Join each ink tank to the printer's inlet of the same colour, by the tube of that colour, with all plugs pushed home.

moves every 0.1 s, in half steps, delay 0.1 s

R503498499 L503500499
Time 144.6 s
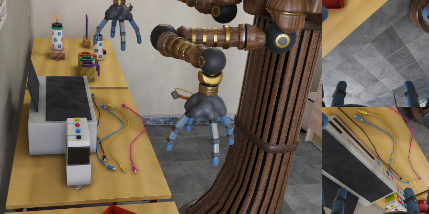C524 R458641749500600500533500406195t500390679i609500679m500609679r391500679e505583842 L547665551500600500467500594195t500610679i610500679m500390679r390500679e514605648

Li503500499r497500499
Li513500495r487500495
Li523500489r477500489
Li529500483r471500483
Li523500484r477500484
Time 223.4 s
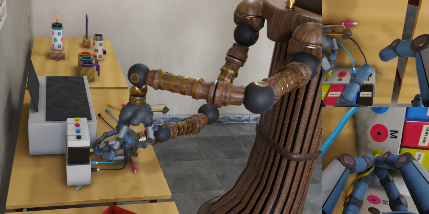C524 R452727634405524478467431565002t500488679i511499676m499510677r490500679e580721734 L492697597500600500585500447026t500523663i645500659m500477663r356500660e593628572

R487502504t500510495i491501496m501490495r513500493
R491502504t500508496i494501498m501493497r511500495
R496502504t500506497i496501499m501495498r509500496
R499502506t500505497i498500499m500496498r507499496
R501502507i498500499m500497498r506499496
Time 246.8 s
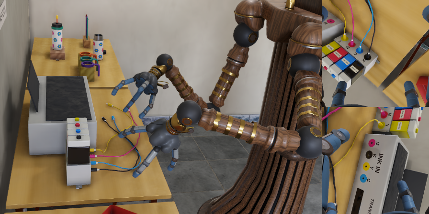C524 R481695687449552432418447522121t500438688i646500658m500578686r354500657e586732762 L504697587456579542585551492195t500610679i610500679m500390679r390500679e639658557

Rt500516498m500484500
Rt500512497m500484500
Rt500511496m500484499
Rt500511496m500486499
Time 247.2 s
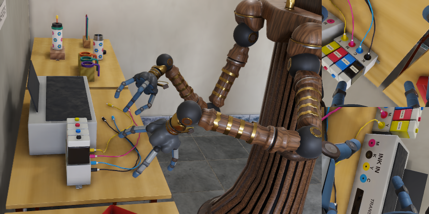C524 R481695687449552432418447522088t500453685i646500658m500561686r354500657e586732762 L504697587456579542585551492195t500610679i610500679m500390679r390500679e639658557

Rt500510495m500487499
R502498505t500501490m500485488 L502498505t500496500i496500500m500504500r504500500
R500500513504500497500t500502486m500483481 L504498515502500501500t500490500i490500500m500510500r510500500
R499502529509498496500t500504484m500486480 L504500531503498504500t500488500i488500500m500511500r512500500
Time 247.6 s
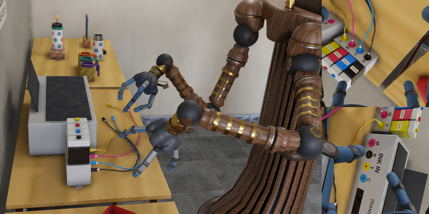C524 R481695688449554433417448521060t500461674i646500658m500541675r354500657e586731762 L504697589456579543585552493191t500605679i605500679m500395679r395500679e639658557

R495502549515496492500t500508489m500491488 L503502553506496505500t500490500i489500500m500511500r511500500e506520505
R494504569520496488500t500509494m500490495 L503502573508494506500t500493500i489500500m500511500r511500500e510526507
R494506582526494484500m500489499 L506502590510494507500t500495500i489500500m500511500r511500500e510536512
R495506580526494484500t500504499m500494499 L506502590510494507500t500495500i489500500m500511500r511500500e507538513
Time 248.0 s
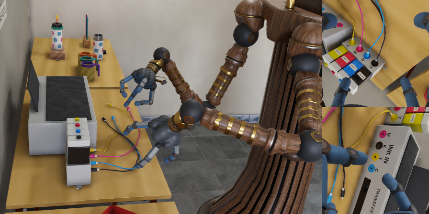C524 R480697702456567440413452511037t500471663i646500658m500528663r354500657e578728762 L505698604451574545583556499165t500594679i591500679m500409679r409500679e642664559

R496502556520496488500t500503500m500495500 L504500563506496505500t500494500i489500500m500511500r511500500e502526510
R498502530511496492500t500505500 L503498533504498504500t500493500i489500500m500511500r511500500e499516506
R499500520507498495500t500499499i500500501m500494498r501500501 L503498521t500492500i489500500m500511500r512500500
R501500521507498495500t500499500i501500500m500499500r501500500 L504500522504500502500t500491500i488500500m500511500r512500500
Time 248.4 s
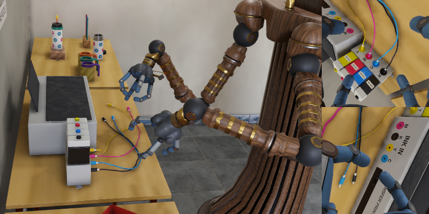C524 R480698711462575446410457504028t500475663i646500657m500523663r354500657e571726762 L505699613447571546581558503144t500585679i578500679m500422679r422500679e643668560

R500500522506498496500t500503499i499500501m500497498r501500501e483490507 L504500524504500502500t500491500i488500500m500511500r512500500
R498502521506500496500t500509496i496500503m500491494r506500505e483492521 L503500526504498502500t500491500i488500500m500512500r512500500
R498500521506500496500t500512493i493500506m500485490r507500506e478492531 L503498526t500491500i488500500m500512500r512500500
R498498521506498496500t500500501i501500499m500503502r499500499e473490545 L502498523502498501500t500491500i488500500m500512500r512500500
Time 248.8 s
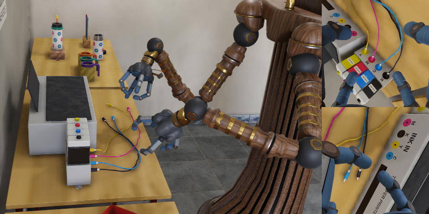C524 R479698716465579450408460501009t500483658i642500661m500512656r360500662e567724766 L506699619446569548580559506116t500573679i562500679m500437679r438500679e643670561

R500500522506498496500r495500496e471488557 L502498523503498504500t500489500i488500500m500512500r512500500
R501504525507498495500t500494505m500511507e472486564 L503500526503498504500t500488500i487500500m500513500r512500500
R499504529507498495500e473484567 L504500531504498502500t500488500i487500500m500513500r513500500
R498506530507496495500i501500499e473480567 L503500535504498502500t500487500i494500500m500507500r506500500
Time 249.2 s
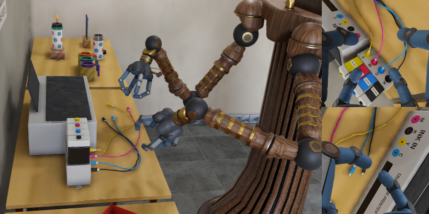C524 R479699721468583454407463498025t500477663i645500658m500522663r354500657e562722780 L506699624444567548579560508090t500560679i549500679m500450679r451500679e644673562

R498506530510496494500e473480563 L503500535503498504500t500487500i494500500m500506500r506500500
R498506530510498494500e475478559 L503500535503498504500t500487500m500504500
R498504530507498495500e478476556 L503500533504498502500t500495498i489500497m500511497r511500497
R497512541511496492500e477470569 L505500547507498504500t500497500i499500500m500502500r502500500
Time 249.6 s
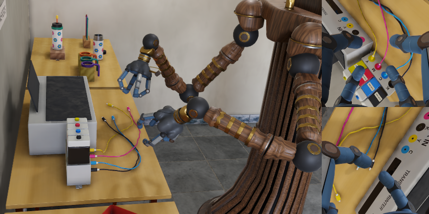C524 R478702728473588461406468492026t500477663i646500658m500522663r354500657e557717793 L506699633441564549578562512066t500545678i540500678m500460678r460500678e643676564

R498524557517494488500e472458587 L505502570508496506500t500498500
R495534572522494487500e472450596 L506504586510494507500
R494540580526494484500e475444595 L506504595509494509500t500498500
R493544584527494482500e476440588 L506506599511492510500r499500500
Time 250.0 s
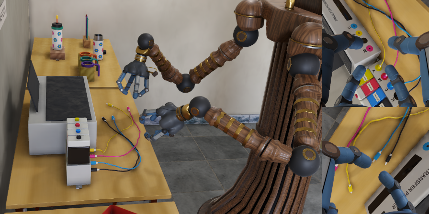C524 R478709742483595475404478485026t500477663i646500657m500522663r354500657e552707813 L507700649436558551574565519066t500543679i543500679m500458679r458500679e642685569

R493546584527494482500e478432588 L507510602512492508500
R494544580526494484500e477426585 L507510602512492508500
R495538572522494487500e477426571 L508510600512494508500
R497532559518494487500e481434555 L508512600512494508500
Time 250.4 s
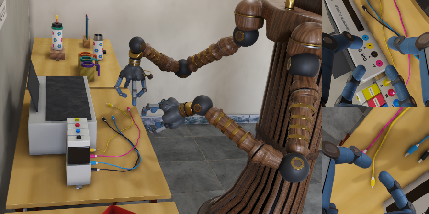C524 R476720760495600493403494477026t500477663i646500657m500523663r354500657e548692832 L507702672430550552569567529066t500543679i543500679m500458679r458500679e640701582

R498520539513496491500e484450532 L506512599511492510500
R500510522509498496500e489470517 L507514598511492510500
Re493486505 L509514598513492509500
L509512598513492509500
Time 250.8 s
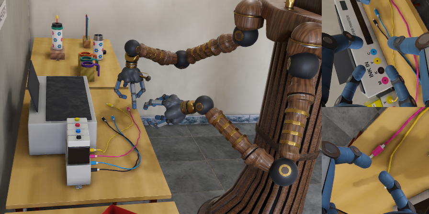C524 R476723767500600500403500475026t500477663i646500657m500522663r354500657e546684838 L508706697423539551561568540066t500543679i543500679m500458679r457500679e640718602

L509512598512492508500
L508512596510494507500
L508512587510494507500
L507510571510494507500
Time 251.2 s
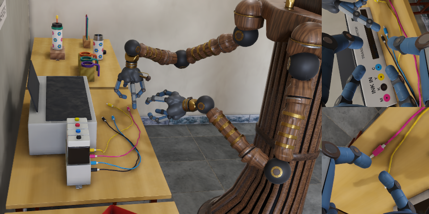C524 R476723767500600500403500475026t500477663i646500657m500523663r354500657e546684837 L509708718419530550555568548066t500543679i543500679m500458679r457500679e643730626

L506506546506496505500
L505502525
hold
hold
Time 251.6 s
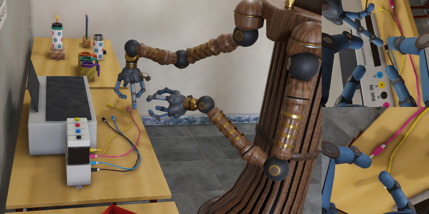C524 R476723767500600500403500475026t500477663i646500657m500522663r354500657e546684837 L509709723418528550554568550066t500543679i543500679m500458679r457500679e645733633

hold
L503498499
hold
R504498497
hold
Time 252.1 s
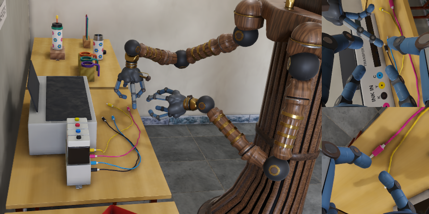C524 R476723767500600500403500475026t500477663i646500657m500522663r354500657e546685837 L509709723418528550554568550066t500543679i543500679m500458679r457500679e645733633

hold
R504508497500504500500e499498502
R501522498500508500500e501494507
R500540500500512500500e502486514
